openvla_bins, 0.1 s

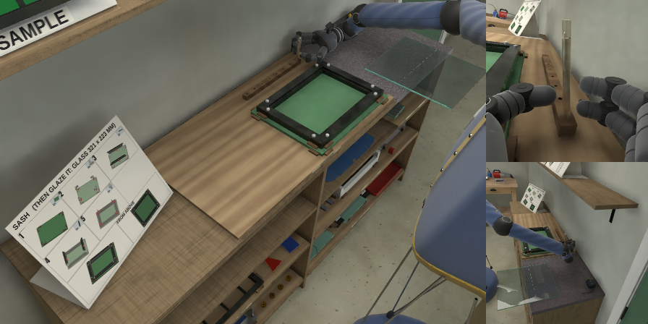R 215 -429 1856, -85 44 -31, -53 -69 49, 24, tips 0 -24 159, 15 23 160, -15 22 160. Base. Camera 1124, 0 -69 -73

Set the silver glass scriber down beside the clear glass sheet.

128 128 128 128 128 128 37 128 130 127 128 126 128 128 127 128 128 128 128
